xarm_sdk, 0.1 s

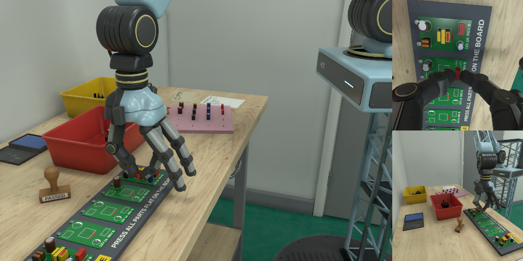R 640 312 72, -1 1 -100, -96 29 1, 4, tips 0 -15 176, 30 100 174, 0 13 178, -30 100 174. Camera 507 962 431, 2 -92 -39, -100 -2 0
arm.set_servo_cartesian([640.4, 312.5, 71.7, 179.3, 0.2, -106.9])
arm.set_gripper_position(24)
arm.move_thumb(0.0, -15.0, 175.7)
arm.move_index(30.3, 100.2, 173.6)
arm.move_middle(0.0, 12.6, 178.1)
arm.move_ring(-30.3, 99.9, 173.9)

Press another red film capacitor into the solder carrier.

arm.set_servo_cartesian([640.3, 311.9, 71.9, 179.3, 0.4, -106.8])
arm.set_gripper_position(0)
arm.move_thumb(0.0, -10.8, 174.3)
arm.move_index(30.3, 101.1, 173.3)
arm.move_middle(0.0, 4.6, 175.0)
arm.move_ring(-30.3, 99.5, 174.1)
